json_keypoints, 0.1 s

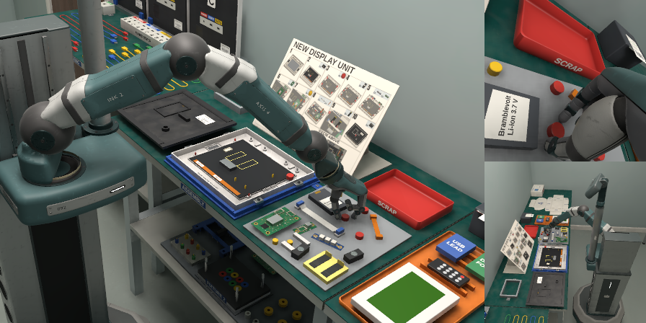R 426 592 21, 1 -1 -100, 53 85 0, 13, tips 15 28 125, 15 68 126, 7 44 74. Base. Camera 1170 -359 900, -66 53 -53, 61 79 4
{"arm": {"points": [424.4, 592.9, 141.1, 417.2, 578.1, 21.1, 434.7, 606.2, 21.1], "thumb": [15.1, 27.7, 124.5], "index": [14.8, 67.7, 125.6], "middle": [6.5, 43.6, 73.8]}, "base": [0.0, 0.0, 0.000]}

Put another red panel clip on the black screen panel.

{"arm": {"points": [424.4, 592.3, 139.6, 418.8, 580.3, 19.6, 432.4, 602.4, 19.6], "thumb": [15.1, 32.7, 124.5], "index": [15.8, 61.7, 125.6], "middle": [6.5, 43.8, 74.0]}}
